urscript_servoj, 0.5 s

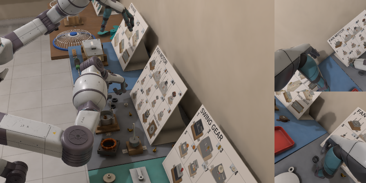R joints 111 15 -78 107 46 -81 58, 688 211 30, 3 1 -100, 86 50 3, 22, tips 24 29 133, 25 87 135, 9 54 93. L joints 119 66 -47 108 75 -97 34, 709 397 321, 0 0 -100, -100 0 0, 119, tips 22 14 152, 30 -130 154, 6 -130 154. Torso joints 289. Camera 737 -1275 1004, 3 84 -54, 100 -5 -2
servoj([1.9389, 0.2626, -1.3583, 1.8749, 0.7956, -1.4212, 1.0169]) # right
rq_move(209) # right
set_thumb([0.024, 0.029, 0.133]) # right
set_index([0.025, 0.087, 0.135]) # right
set_middle([0.009, 0.054, 0.093]) # right
servoj([2.0834, 1.1532, -0.8146, 1.8821, 1.3142, -1.6970, 0.6013]) # left
rq_move(0) # left
set_thumb([0.022, 0.014, 0.152]) # left
set_index([0.030, -0.130, 0.154]) # left
set_middle([0.006, -0.130, 0.154]) # left
set_torso([0.289])

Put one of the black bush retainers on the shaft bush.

servoj([1.9051, 0.2519, -1.3799, 1.8699, 0.7518, -1.4074, 1.0297]) # right
rq_move(208) # right
set_thumb([0.025, 0.029, 0.133]) # right
set_middle([0.009, 0.054, 0.092]) # right
